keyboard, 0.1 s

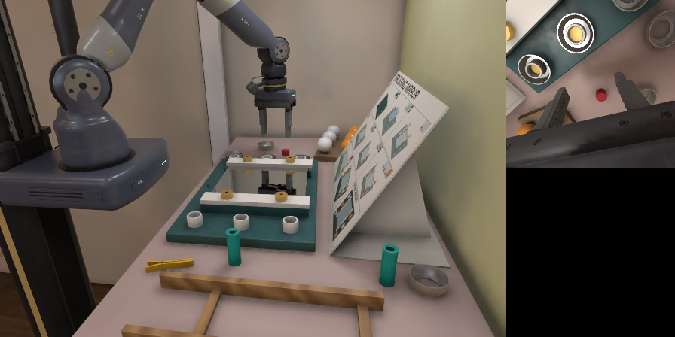R 53 275 969, 1 100 0, -86 1 51, 67. Base. Camera 375, -2 37 93, 100 5 0

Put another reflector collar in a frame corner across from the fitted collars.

> a4 w21
